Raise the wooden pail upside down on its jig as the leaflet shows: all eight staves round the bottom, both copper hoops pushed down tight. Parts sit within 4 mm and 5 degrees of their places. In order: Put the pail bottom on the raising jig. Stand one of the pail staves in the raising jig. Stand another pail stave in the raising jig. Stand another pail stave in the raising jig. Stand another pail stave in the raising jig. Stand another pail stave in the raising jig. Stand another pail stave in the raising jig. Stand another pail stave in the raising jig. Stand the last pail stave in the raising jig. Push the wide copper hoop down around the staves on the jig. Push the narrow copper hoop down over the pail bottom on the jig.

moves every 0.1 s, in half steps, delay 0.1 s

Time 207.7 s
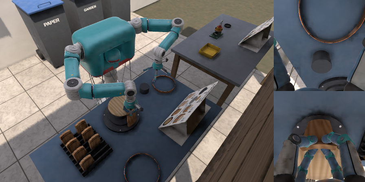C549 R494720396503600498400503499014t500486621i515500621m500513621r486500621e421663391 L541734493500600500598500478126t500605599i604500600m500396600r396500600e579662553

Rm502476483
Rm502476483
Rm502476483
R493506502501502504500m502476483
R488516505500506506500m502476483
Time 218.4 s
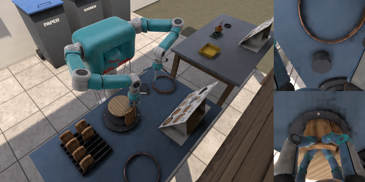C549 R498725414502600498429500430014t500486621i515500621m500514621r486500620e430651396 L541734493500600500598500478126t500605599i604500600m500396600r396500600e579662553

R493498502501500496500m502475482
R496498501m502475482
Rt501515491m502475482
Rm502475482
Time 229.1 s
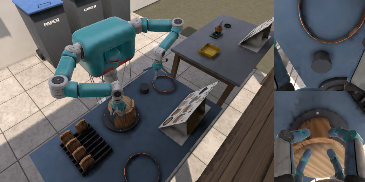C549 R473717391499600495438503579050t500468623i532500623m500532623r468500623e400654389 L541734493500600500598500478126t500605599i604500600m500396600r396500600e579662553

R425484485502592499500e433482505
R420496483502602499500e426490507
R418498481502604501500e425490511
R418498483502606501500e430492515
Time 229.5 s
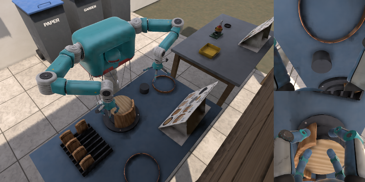C549 R457714388498600498502502600050t500468623i532500623m500532623r468500623e385650390 L541734493500600500598500478126t500605599i604500600m500396600r396500600e579662553

R418496483501606502500e431488519
R418496483501606504500
R420496481499604504500
R418498483498604506500
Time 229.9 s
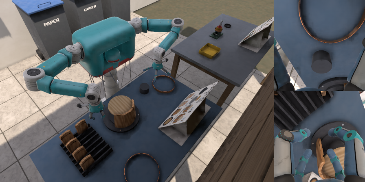C549 R440713384496600502573502569050t500468623i532500623m500532623r468500623e370648395 L541734493500600500598500478126t500605599i604500600m500396600r396500600e579662553

R416500482498600506500
R416512482498580506500
R422524484501556504500
R443526487501528502500
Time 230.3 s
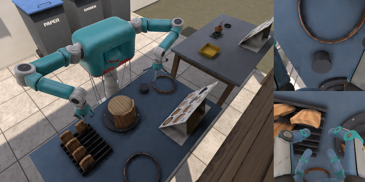C549 R422716380494600505599505510050t500468623i532500623m500532623r468500623e358647402 L541734493500600500598500478126t500605599i604500600m500396600r396500600e579662553

R465520493499510502500
R484510498
hold
hold
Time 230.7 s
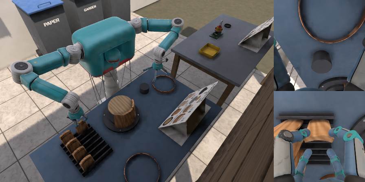C549 R415720378494600506600506501050t500468623i532500623m500532623r468500623e355647403 L541734493500600500598500478126t500605599i604500600m500396600r396500600e579662553

R500512500t500504500i496500500m500496500r504500500
R499526502501500498500t500512500i488500500m500488500r511500500
R498532501t500512500i488500500m500488500r511500500
R498528501t500506500i494500500m500494500r506500500
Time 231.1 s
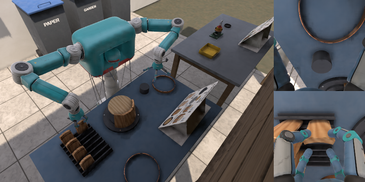C549 R415724378494600506600506501038t500475623i526500623m500526624r474500623e356648403 L541734493500600500598500478126t500605599i604500600m500396600r396500600e579662553

R499514502t500507497i489500496m500489496r511500496
R499504502t500502500i497500500m500497500r503500500
Rt500506498i491500497m500491497r508500497
Rt500513494i482500490m500482490r517500491
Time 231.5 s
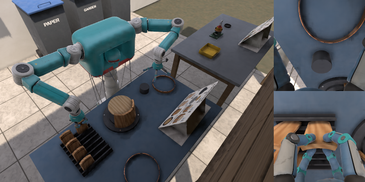C549 R415727378495600506600505501022t500482622i518500622m500518622r482500622e356649402 L541734493500600500598500478126t500605599i604500600m500396600r396500600e579662553

Rt500520487i472500480m500472480r527500481
R500496500t500519488i472500480m500473481r525500483
Rt500517489i473500481
hold
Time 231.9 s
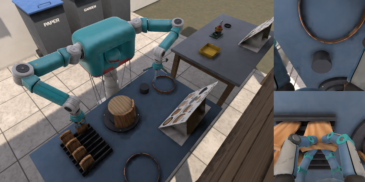C549 R415727378495600506600505501014t500486620i515500621m500514620r486500620e356649402 L541734493500600500598500478126t500605599i604500600m500396600r396500600e579662553

R499492502
R498478501
R499460502
R505432505498506501500
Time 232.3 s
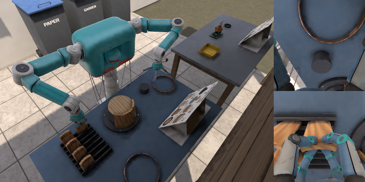C549 R415724378495600506600505501014t500486620i515500621m500514621r486500620e355648403 L541734493500600500598500478126t500605599i604500600m500396600r396500600e579662553

R513404512498514501500
R529386522500526500500
R545378533500538500500e518474496
R561382543500546500500e534470488
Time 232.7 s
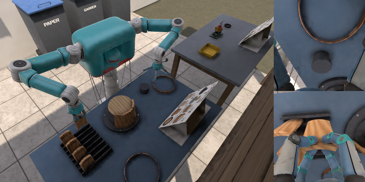C549 R420703382495600506599506487014t500486620i515500621m500514621r486500620e356643404 L541734493500600500598500478126t500605599i604500600m500396600r396500600e579662553

R573396552500550500500e549474480
R589428563500554500500
R603458572500556500500
R612482579498554499500
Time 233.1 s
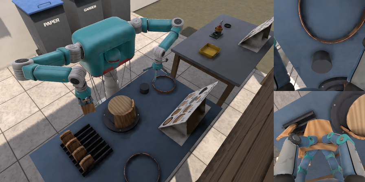C549 R437685394497600507587506451014t500486620i515500621m500514621r486500620e370638398 L541734493500600500598500478126t500605599i604500600m500396600r396500600e579662553

R613494581498552499500
R611498581499552498500e610478483
R613496581499554498500
R613496583501554498500
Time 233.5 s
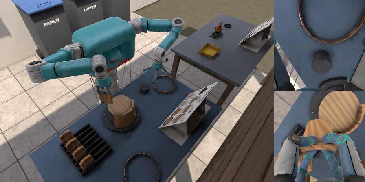C549 R461684411500600507562505422014t500486620i515500621m500514621r486500620e394634394 L541733493500600500598500478126t500605599i604500600m500396600r396500600e579662553

R613498583501554498500
R611498581501554498500e619476527
R606506577501552498500
R587538562499544498500
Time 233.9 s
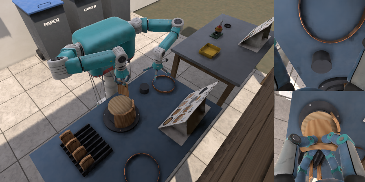C549 R486684429503600507526506404014t500486620i515500621m500514621r486500620e421630399 L541734493500600500598500478126t500605599i604500600m500396600r396500600e579662553

R561576543499536498500
R525604517501524498500
R497616495501512498500t500516490i472500480m501475482e512550485
R483606485498504499500e502544484
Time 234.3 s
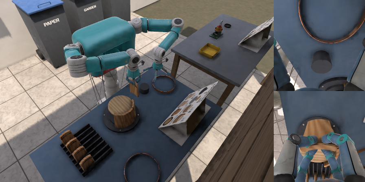C549 R497702436505600506503506400014t500486620i515500621m500514621r486500620e431638400 L541734493500600500598500478126t500605599i604500600m500396600r396500600e579662553

R481588487496502501500m501475482
R486562490495502503500m501475482
R489540493497500503500m501475482
R495518497m501475482
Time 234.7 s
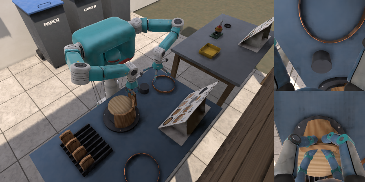C549 R494719433503600504501504400014t500486620i515500621m500514621r486500620e432644398 L541734493500600500598500478126t500605599i604500600m500396600r396500600e579662553

Rm502475482
Rm502475482
Rm502475482
R496498499498500501500m502475482
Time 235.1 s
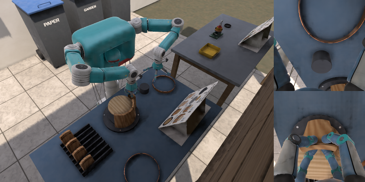C549 R494721433503600504502503400014t500486620i515500621m500514621r486500620e432645398 L541734493500600500598500478126t500605599i604500600m500396600r396500600e579662553

R491508496495504503500m502475482
R485518494493506504500m502475482
R487518493m502475482
R491510494m502475482
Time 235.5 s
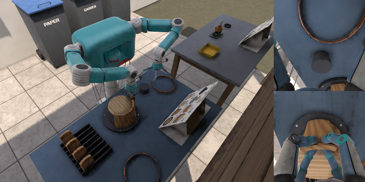C549 R492724431500600500499500400014t500486620i515500621m500514621r486500620e433646398 L541734493500600500598500478126t500605599i604500600m500396600r396500600e579662553

R495504497m502475482
R494500498501500498500m502475482
R494500498m502475482
R493500496503500497500m502475482
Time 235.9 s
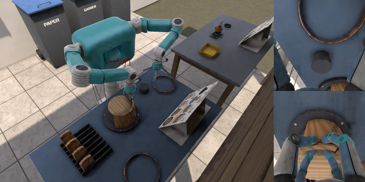C549 R491725430501600500499500400014t500486620i515500621m500514621r486500620e431646397 L541734493500600500598500478126t500605599i604500600m500396600r396500600e579662553

R493500496503500497500m502475482
R493500496503500497500m502475482
R496500499502500499500m502475482
Ri472500479m502475482
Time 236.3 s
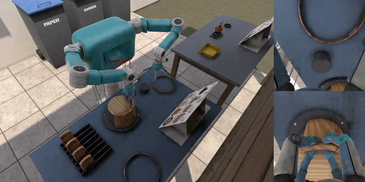C549 R490725429504600502499502400014t500486620i515500621m500514621r486500620e429647396 L541734493500600500598500478126t500605599i604500600m500396600r396500600e579662553

Rm502475482
Rm502475482
Rt500512493i478500485m502480487r518500489
Rt500504498i492500496m501493496r507500497
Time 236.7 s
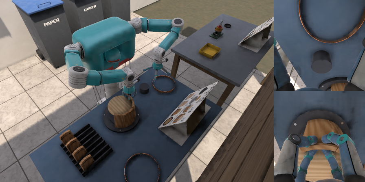C549 R490725429504600503499503400014t500486620i515500621m500514621r486500620e429647396 L541734493500600500598500478126t500605599i604500600m500396600r396500600e579662553

Rt500499500i501500500m500501500r499500500
Rt500498500i502500500m500502500r498500500
Rt500497500i503500500m500503500r497500500
Rt500496500i504500500m500504500r496500500
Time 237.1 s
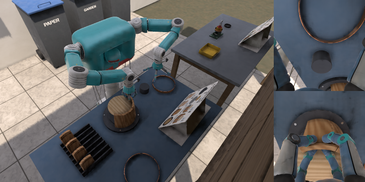C549 R490725429504600503499503400018t500484621i517500621m500515621r484500620e429647396 L541734493500600500598500478126t500605599i604500600m500396600r396500600e579662553

Rt500487501i513500501m500515501r486500502
Rt500484502i515500502m500517502r482500503
Rt500489502i511500502m500513502r488500502
Rm500506501r494500501
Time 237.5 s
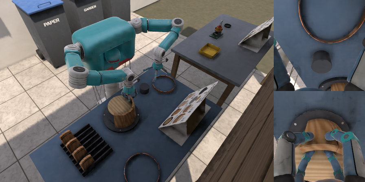C549 R490726429504600502499503400044t500470622i529500622m500528622r471500622e429647396 L541734493500600500598500478126t500605599i604500600m500396600r396500600e579662553

R500496500
R500482500
R496464499500498500500
R480446489500490500500
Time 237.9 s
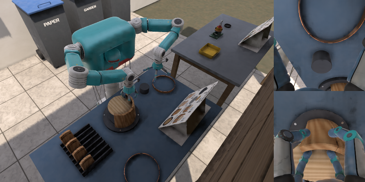C549 R490723429504600502499503400050t500468623i531500623m500531623r469500623e428645396 L541734493500600500598500478126t500605599i604500600m500396600r396500600e579662553

R461440473500480500500
R431460449501462502500e418476483
R405484430501446504500e392492478
R394494423501440502500
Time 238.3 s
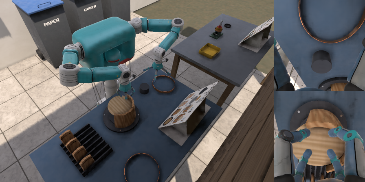C549 R479714421502600503520503402050t500468623i532500623m500531623r469500623e410641393 L541734493500600500598500478126t500605599i604500600m500396600r396500600e579662553

R392496422501440502500
R390496422501438502500
R392498422501438502500
R392498422501440502500
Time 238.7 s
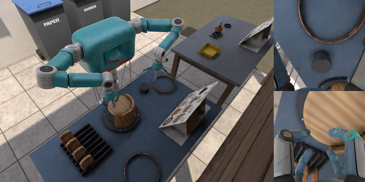C549 R456714404500600504561503421050t500468623i532500623m500531623r469500623e383643392 L541734493500600500598500478126t500605599i604500600m500396600r396500600e579662553

R391496420503438503500e404500529
R392496422503438503500e417498532
R394496423503438503500
R393498420503438503500
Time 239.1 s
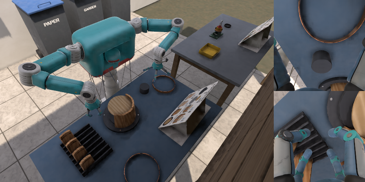C549 R433714386497600505590505456050t500468623i532500623m500531623r469500623e364643399 L541734493500600500598500478126t500605599i604500600m500396600r396500600e579662553

R392498422504440501500
R399502428504448501500
R408508434504460501500
R423516445502478501500
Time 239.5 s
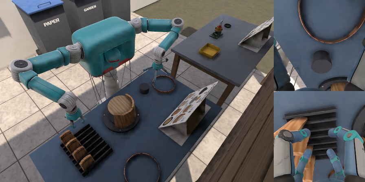C549 R410714370495600506600506495050t500468623i532500623m500531623r469500623e354644405 L541734493500600500598500478126t500605599i604500600m500396600r396500600e579662553

R437522455
R453520467498498501500
R468512479
R484504490
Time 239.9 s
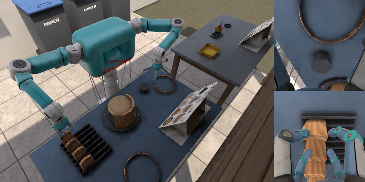C549 R398719361494600506600506501050t500468623i532500623m500531623r469500623e352645406 L541734493500600500598500478126t500605599i604500600m500396600r396500600e579662553

R495500497500500500500
hold
hold
hold
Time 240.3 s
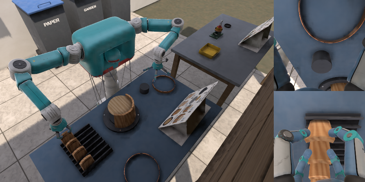C549 R397720360494600506600506501050t500468623i532500623m500531623r469500623e352646406 L541734493500600500598500478126t500605599i604500600m500396600r396500600e579662553

hold
R501512502t500508500i492500500m500493500r507500500
R502526501501502498500t500511500i488500500m500489500r511500500
R502532501t500512500i488500500m500489500r511500500
R500528500t500502499i496500499m500497499r503500499
